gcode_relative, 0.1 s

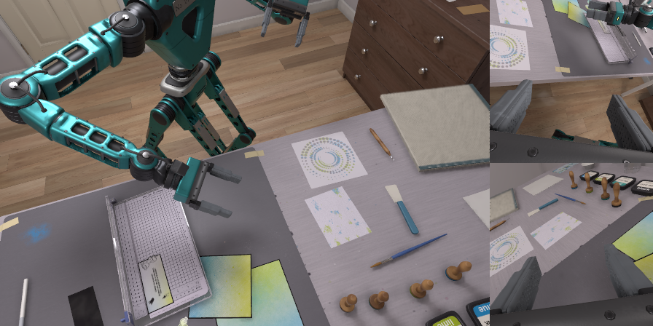R 469 -448 921, 88 25 -40, 23 -97 -9, 80. L 388 20 1038, 12 -82 -56, -89 -34 31, 94. Camera 703 -733 1555, -32 49 -81, 88 46 -6

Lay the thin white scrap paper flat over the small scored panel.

T1 G91 G1 X11.6 Y3.5 Z-0.1 A-1.7 B-0.1 C5.7 S71.9
